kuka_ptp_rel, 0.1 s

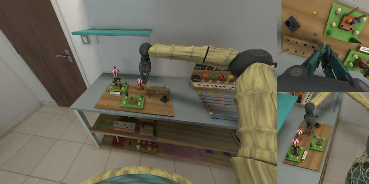R joints 111 29 77 93 108 87 -111, 775 -40 161, 0 -1 -100, 13 99 -1, 7. Torso joints 514. Camera 136 1 555, 78 1 -62, 1 -100 0

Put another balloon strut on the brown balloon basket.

PTP_REL {A1 0.27, A2 -1.28, A3 0.22, A4 0.95, A5 0.41, A6 -0.41, A7 2.13}
GRIP(0.0)
